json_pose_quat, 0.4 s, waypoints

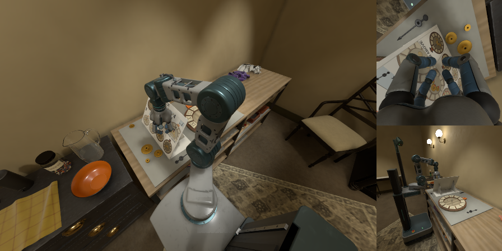R 437 -80 1030, 6 1 -100, 97 24 6, 27, tips 0 -23 158, 23 0 158, 0 23 157, -23 0 158. Base. Head -41 48. Camera 0 112 1566, 51 -44 -74, -65 -76 0
{"arm": {"position": [0.437, -0.080, 1.030], "rotation": [0.021, 0.615, 0.788, 0.020], "gripper": 0.027, "thumb": [0.000, -0.023, 0.158], "index": [0.023, 0.000, 0.158], "middle": [0.000, 0.023, 0.157], "ring": [-0.023, 0.000, 0.158]}, "base": [0.000, 0.000, 0.000], "head": [-0.708, 0.838]}

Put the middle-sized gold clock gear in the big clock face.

{"arm": {"position": [0.442, -0.010, 0.889], "rotation": [0.000, 0.409, 0.912, 0.000], "index": [0.024, 0.000, 0.158], "ring": [-0.024, 0.000, 0.158]}}
